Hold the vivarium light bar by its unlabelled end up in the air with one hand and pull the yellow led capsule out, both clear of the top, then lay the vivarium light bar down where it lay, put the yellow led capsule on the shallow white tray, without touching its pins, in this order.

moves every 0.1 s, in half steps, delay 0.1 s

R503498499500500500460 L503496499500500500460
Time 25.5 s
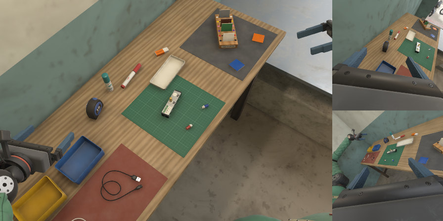C561 R598651389406533491504538592110e727727364 L412658320514550585598503482110e440637151

R494502498501498498460 L506496500500500500460
R484506496503494497460 L513498505500502500460
R467514497506488496465 L523500513500504500460
R448524496507482492500 L532502522497504501462
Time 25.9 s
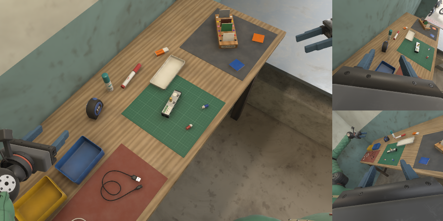C561 R593653388407535487501536593052e723727366 L414659321516551585598503480047e439637153

R434532495510476489500 L546502531496506501500
R426536493511474487500 L557502537496508501500
R424534494512474490500 L560504539497508501500
R425534494512474490500 L562504539497510501500
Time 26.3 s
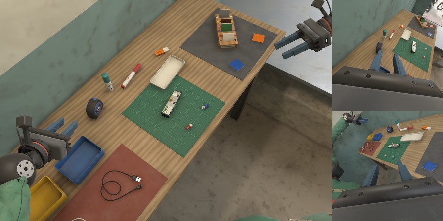C561 R577661388415545473485529595052e708726374 L425660329520553582597503475030e435634159

R425536494512472490500 L565504538496510499500
R425534494514472490500 L562504539496510499500
R427534495514474490500e412494526 L562502539497510501500
R425534494516472491500 L564502540497508501500
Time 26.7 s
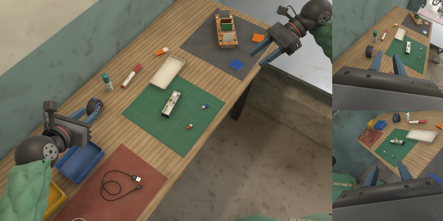C561 R560669387426554461467522592052e690724381 L439662339526556579595502468030e429634169

R427534495515472493500 L560504539497508501500
R425534496515472493500 L564504540496510501500
R427534497513472492500 L560502539496510501500e459538568
R425534496515472493500 L562502541497508501500e458548576
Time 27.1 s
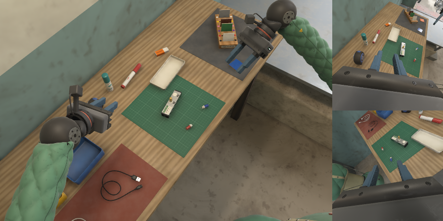C561 R543678386439563452448515584052e671720385 L452663348531559575592501461030e423637181

R427534497515472495500 L560504541497508501500
R429532498517472495500 L562504539497510501500
R446524497512478496500 L549502528497508501500
R472510496507488498500 L529500515
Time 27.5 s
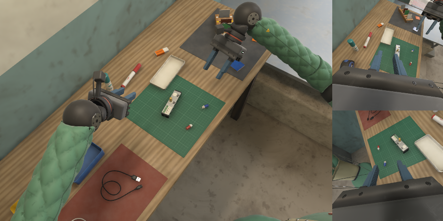C561 R527685386453571448432509573052e655715387 L464665357535561571590501455030e415649196

R488504498504496499500 L517494506500502500500
R494500498504496501500 L514494503
R492502499502496501500 L509498503
R490504498503496499500 L511500506500502500500
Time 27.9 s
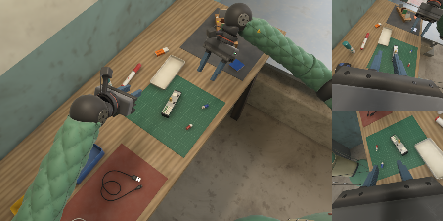C561 R524687386455572447429507571052e652714388 L466665358535561571589501455030e414653199

R490504498503496499500 L511498506
R490502498503496499500 L511498504
R490500498502496501500 L512498502
R492500499504496501500 L511496504500502500500e494520523
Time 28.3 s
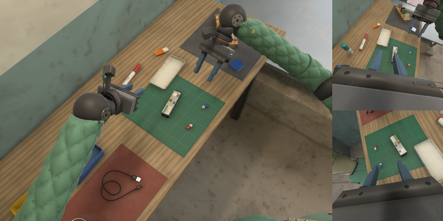C561 R521688386457573447427507568052e649713388 L468666360536561570589501454030e412657203

R492504499504496499500 L509496503e496506522
R490504498503496499500 L509498503e498498518
R490502498502496501500 L511498504499502502500e495504519
R490502498502494501500 L513498505e494504521
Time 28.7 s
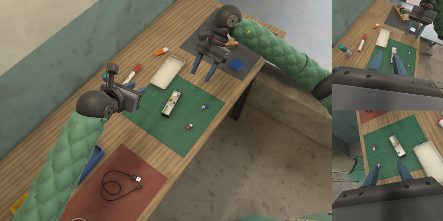C561 R519689386459575447425505566052e647712388 L470666361537562569588501453030e412653205

R486506497503494499500 L513498505e496500518
R484506498504492499500 L516498504500502500500e498492518
R484506498504492499500 L518500504e502468513
R484504498504494499500 L517500506498502499500
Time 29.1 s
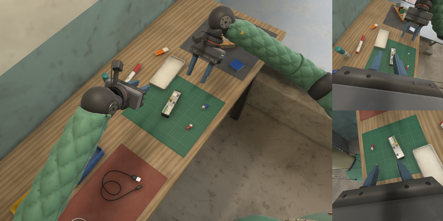C561 R515691386463576447421504562052e642711388 L473666363538562569588500452030e412651208

R484504498504494499500 L517496506
R484504498504492499500 L517498506499504502500e509440516
R484506498504492499500e477484500 L517500506e510442514
R475512499506490500500e476466506 L522500510500502500500e511440523
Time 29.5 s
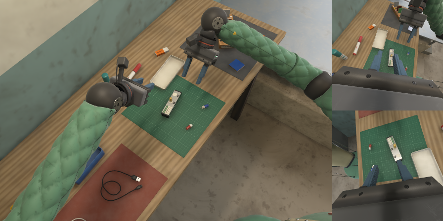C561 R511693386466578447418503557052e638708388 L476667366539563567586501450030e414638209

R456520499509482499500e454458503 L532500518498504499500e512434536
R449522501511478498500 L534500519497506501500
R458516500509482499500 L527500514
R477506498506492500500 L516498508500502500500
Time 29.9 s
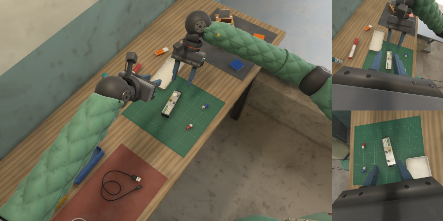C561 R501698387475582448411501545052e629701388 L482667370540564565585500447030e417625215

R494500498504498501500 L510496502
hold
R503498497500500500500
hold
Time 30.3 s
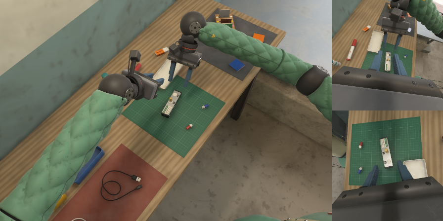C561 R500698386475582449410500544052e628700388 L483667370541564565585500447030e417624216

hold
R503496499
R505494498 L504494495
L504492495
hold
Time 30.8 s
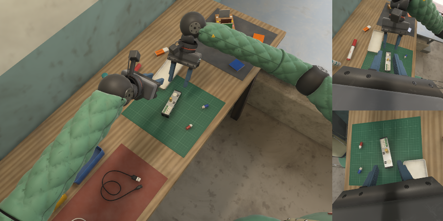C561 R500698386475582449410500544052e628700388 L483667370541564565585500447030e417624216

R503496499
hold
hold
R501502496
R500512494
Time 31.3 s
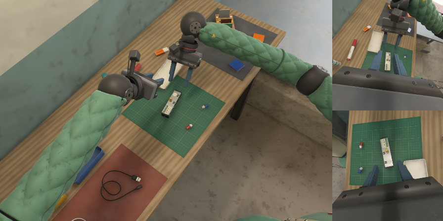C561 R500699386475582449410500544052e628701388 L483667370541564565585500447030e417624216

R498526489
R497538486
R497544486
R497538486
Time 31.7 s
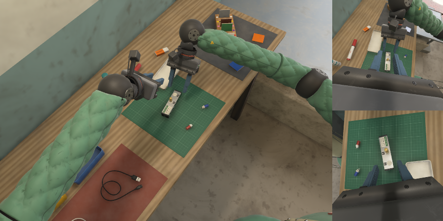C561 R499707384475582449410500544052e629705386 L483667370541564565585500447030e417624216

R498530487
R499522491
R498512493
R499504496
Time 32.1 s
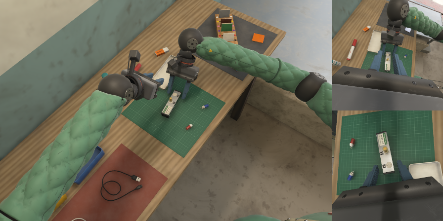C561 R498713382475582449410500544052e629709386 L483667370541564565585500447030e417624216

hold
R503498499500500500460
R503498499500500500460
R503496499500500500460
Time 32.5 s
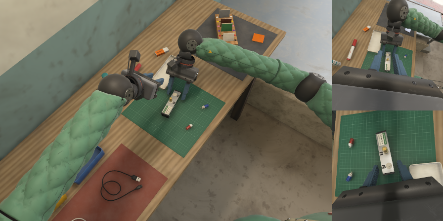C561 R498713382475582449410500544035e629709385 L483667370541564565585500447030e417624216

R503496499500500500465
hold
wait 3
R501488496501500503500 L503498499
R501478496 L504500499
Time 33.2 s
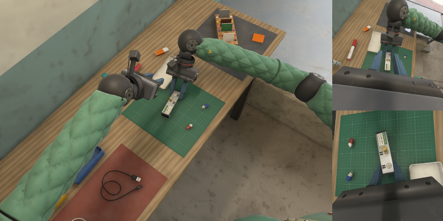C561 R498713382475582449410500544029e629709386 L483667370541564565585500447030e417624216

R503462499500502500500 L506502502
R503450499500506500500 L506502502
R500440500500516500500 L505502504
R497434501499526502500 L507504505
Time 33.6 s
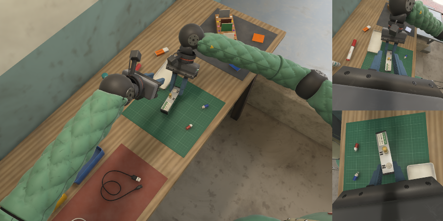C561 R498703382472583451413500550029e629704387 L484668371541564565585500447030e417623217

R497432503499532502500e501482504 L507504505
R499430504500534500500e501480504 L505504504
R499432502500534500500 L505504504
R497436501499532502500 L506504502e506482519
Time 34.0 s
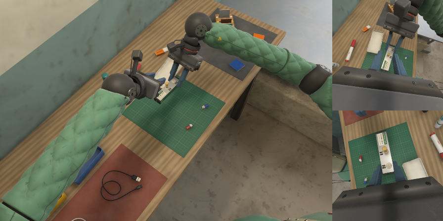C561 R497689383460583460428499570029e631698389 L485670373541564565585500447030e418621219

R499450502499524502500 L506502502e509474516
R500468500500516500500 Le507478515
R500484500
hold
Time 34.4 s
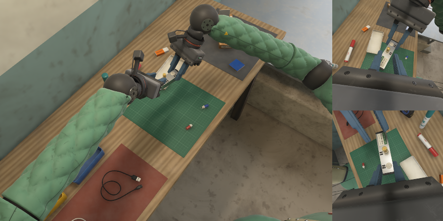C561 R496681383455582465438499579029e632694390 L485671373541564565585500447030e420616220

hold
L503496499
hold
hold
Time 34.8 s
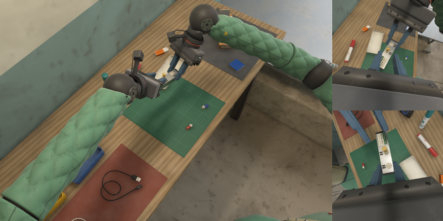C561 R496682383455582465438500579029e632695390 L485671373541564565585500447030e420616220

hold
R503496499 L505496498
hold
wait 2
L504500499e503494516
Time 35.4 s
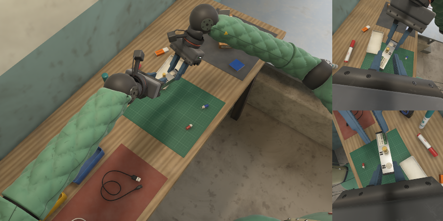C561 R496682383455582465438500579029e632695390 L486671373541564565585500447030e420615220

L507504505e507482522
L509508510e509476529
L512512513e509476535
L512514513502500501500e508478537
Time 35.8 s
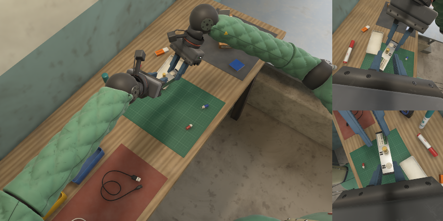C561 R496682383455582465438500579029e632695390 L487673375541564565585500447030e423609224

L510512512e508480537
R503496497 L509510510e507484534
L508504507e505488527
L506500502e505492523
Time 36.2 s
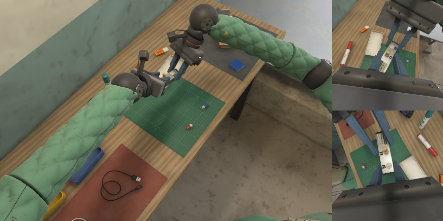C561 R496682383455582465438500579029e632695390 L488676378541564565585501447030e425603228

Le503494516
L503496499
hold
hold
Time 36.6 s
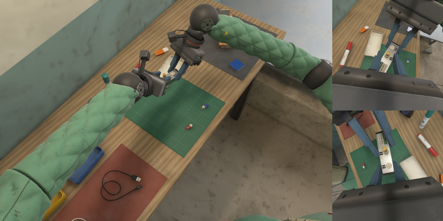C561 R496682383455582465438500579029e632695390 L489676379541564565585501447030e427601229

L503498499500500500476
hold
L503496497
hold
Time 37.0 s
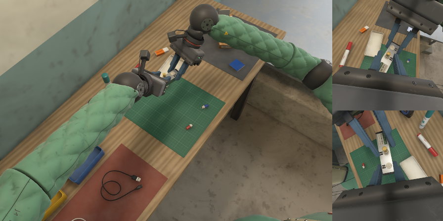C561 R496682383455582465438500579029e632695390 L489676379541564565585501447012e427601229

hold
hold
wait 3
L501494498
L501490498
